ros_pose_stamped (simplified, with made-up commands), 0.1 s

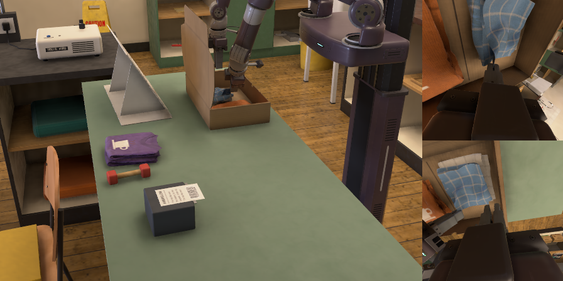R 436 -264 116, 0 -1 -100, 3 -100 1, 9. L 402 -148 55, -6 -56 -83, -9 -82 56, 1. Base. Camera 926 1670 815, -20 -86 -47, -97 23 -1
right_pose: {position: {x: 0.4357, y: -0.2643, z: 0.1156}, orientation: {x: 1.000, y: 0.013, z: -0.001, w: 0.004}}
right_gripper: {position: 0.0095}
left_pose: {position: {x: 0.4024, y: -0.1478, z: 0.0554}, orientation: {x: 0.954, y: -0.052, z: -0.015, w: 0.295}}
left_gripper: {position: 0.0014}
base: {forward: 0.0000, left: 0.0000, turn_left: 0.000}

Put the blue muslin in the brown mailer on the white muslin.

right_pose: {position: {x: 0.4356, y: -0.2644, z: 0.1156}, orientation: {x: 1.000, y: 0.013, z: -0.001, w: 0.004}}
right_gripper: {position: 0.0097}
left_pose: {position: {x: 0.4039, y: -0.1456, z: 0.0554}, orientation: {x: 0.954, y: -0.056, z: -0.017, w: 0.294}}
left_gripper: {position: 0.0000}
base: {forward: 0.0000, left: -0.0002, turn_left: 0.000}
